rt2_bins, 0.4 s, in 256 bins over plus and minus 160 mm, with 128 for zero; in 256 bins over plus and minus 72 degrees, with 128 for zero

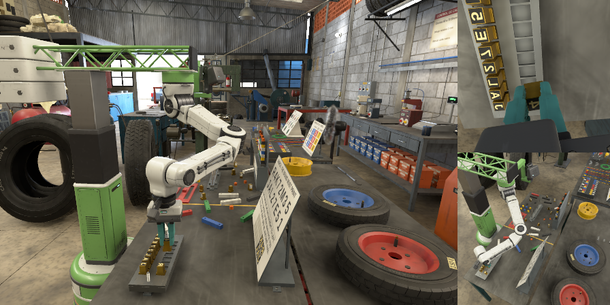R 401 -521 119, 1 1 -100, 99 11 1, 17. Base. Camera 624 -1247 588, -5 97 -25, 100 5 1

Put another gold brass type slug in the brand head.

0 124 118 122 128 128 121 254 128 128 128
